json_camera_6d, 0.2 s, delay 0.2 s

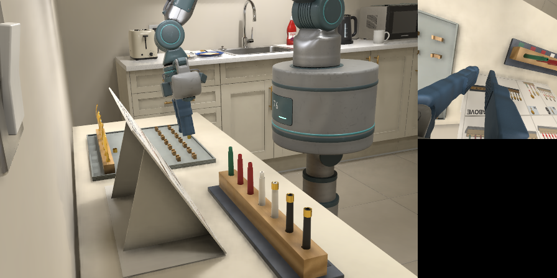R -56 -22 1100, 19 97 12, 26 7 -96, 19. Base. Camera 444, -4 -95 -30
{"arm": {"position": [-0.056, -0.022, 1.100], "rotation": [0.948, -0.214, 0.236, 0.256, 0.073, -0.964], "gripper": 0.019}, "base": [0.000, 0.000, 0.000]}

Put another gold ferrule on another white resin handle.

{"arm": {"position": [-0.124, -0.025, 1.175], "rotation": [0.949, -0.191, 0.249, 0.265, 0.060, -0.962], "gripper": 0.019}, "base": [0.000, 0.000, 0.000]}
